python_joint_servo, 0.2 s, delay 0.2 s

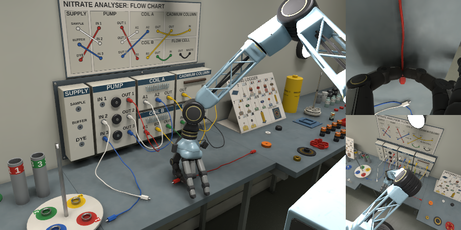R joints 38 60 46 112 -57 35 -126, 655 24 16, -1 18 -98, -98 20 5, 0, tips 0 -14 158, 30 118 162, 0 9 160, -30 117 164. Torso joints 521. Base. Camera 13 701 652, 67 -65 -37, -68 -73 3
arm.servo_j([0.666, 1.052, 0.801, 1.954, -0.995, 0.604, -2.197])
arm.gripper.move(0.000)
arm.move_thumb(0.000, -0.014, 0.158)
arm.move_index(0.030, 0.118, 0.162)
arm.move_middle(0.000, 0.009, 0.160)
arm.move_ring(-0.030, 0.117, 0.164)
torso.move(0.521)
base.move(0.000, 0.000, 0.000)

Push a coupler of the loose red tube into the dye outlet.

arm.servo_j([0.687, 1.021, 0.837, 1.963, -0.960, 0.635, -2.217])
arm.gripper.move(0.001)
arm.move_thumb(0.000, -0.012, 0.156)
arm.move_index(0.030, 0.116, 0.164)
arm.move_middle(0.000, 0.004, 0.157)
arm.move_ring(-0.030, 0.121, 0.161)
